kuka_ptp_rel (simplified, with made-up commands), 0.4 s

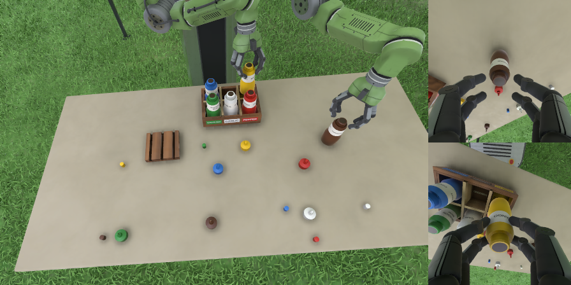R joints -55 -29 38 106 119 134 87, 298 30 938, 24 2 -97, -8 100 0, 30, tips 19 -23 146, 18 23 146, -18 23 146, -18 -23 146. L joints 14 15 28 58 152 122 -29, 586 260 915, 10 -22 -97, 91 41 0, 47, tips 19 31 146, 18 -32 147, -18 -32 146, -18 31 147. Torso joints 807. Base. Camera 883 -262 1595, -46 10 -88, 32 95 -5

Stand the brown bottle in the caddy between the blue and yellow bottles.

R: PTP_REL {A1 1.24, A2 2.42, A3 -4.63, A4 -1.51, A5 4.81, A6 -5.26, A7 3.31}
R: GRIP(14.9)
L: PTP_REL {A1 -0.26, A2 1.44, A3 -3.92, A4 -1.88, A5 2.87, A6 -6.17, A7 2.64}
L: GRIP(47.7)
